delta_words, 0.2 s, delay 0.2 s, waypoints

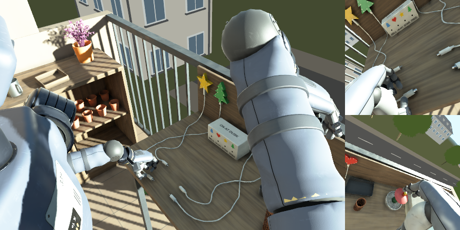R 189 338 374, 0 100 0, 98 0 21, 96, tips 15 -12 123, 21 106 124, 4 106 125, -13 107 122, -28 104 102. L -159 839 720, 4 100 -3, -72 0 -69, 9, tips 18 -30 107, 18 -64 108, 6 -43 75, -10 -40 66, -22 -40 59. Base. Camera 1638, -5 61 79, 100 7 0

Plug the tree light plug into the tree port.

R right 0 L down 21 cw 1 open 1t500500500i500499500m500500500r500500500l500500500 B500500500
